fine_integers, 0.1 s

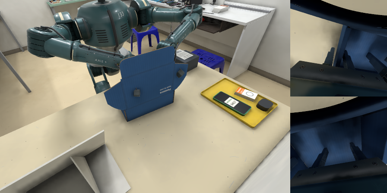R 465 -50 15, 0 0 -100, -4 -100 0, 70. L 471 104 35, 0 -1 -100, -4 -100 1, 27. Base. Camera 943 -224 518, -67 31 -68, 47 88 -7
46543,-4988,1484,-31377,668,2,6985,47142,10367,3457,31331,-611,-21,2676,0,0,0

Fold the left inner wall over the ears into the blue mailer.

46467,-5184,400,-31257,654,137,7043,47444,10959,3257,31396,-572,-49,2612,1,-1,0
